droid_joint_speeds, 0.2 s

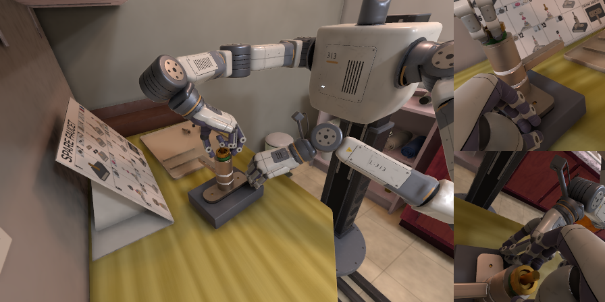R joints 93 -3 -88 32 123 -114 -118, 575 2 1026, -1 1 -100, -95 32 1, 40, tips 15 19 124, 24 74 125, 6 74 125, -10 40 66, -21 39 60. L joints 37 39 -58 127 20 -61 68, 481 20 912, 15 -43 -89, -94 21 -26, 5, tips 15 -37 124, 21 -57 125, 4 -57 126, -13 -57 121, -28 -59 109. Torso joints 682. Base. Camera 781 407 1314, -40 -74 -54, -86 51 -6

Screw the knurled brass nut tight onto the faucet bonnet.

[0.00, -0.02, -0.01, -0.04, 0.00, 0.00, -0.01, 0.58, 0.000, 0.000, 0.000, 0.000, 0.000, 0.000, 0.000, 0.000, 0.000, 0.000, 0.000, 0.000, 0.000, 0.000, 0.000, -0.01, 0.01, 0.00, 0.00, 0.00, 0.02, 0.00, 0.95, 0.000, 0.000, 0.000, 0.000, 0.000, 0.000, 0.000, 0.000, 0.000, 0.000, 0.000, 0.000, 0.000, 0.000, 0.000, 0.002, 0.000, 0.000, 0.00]
